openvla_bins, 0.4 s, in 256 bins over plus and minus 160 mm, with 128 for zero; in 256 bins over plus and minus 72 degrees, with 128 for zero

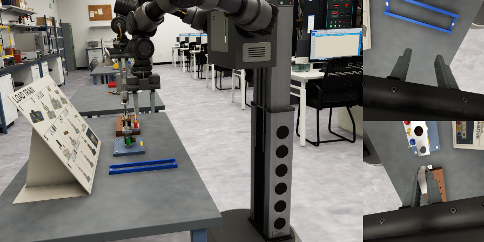R -251 -204 1475, 5 97 26, -99 9 -14, 12. L -126 -37 1157, 4 97 25, 98 -9 19, 42. Base. Camera 1242, -5 -97 -25

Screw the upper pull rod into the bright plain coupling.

130 139 83 128 128 128 0 128 128 128 128 128 128 97 128 128 128
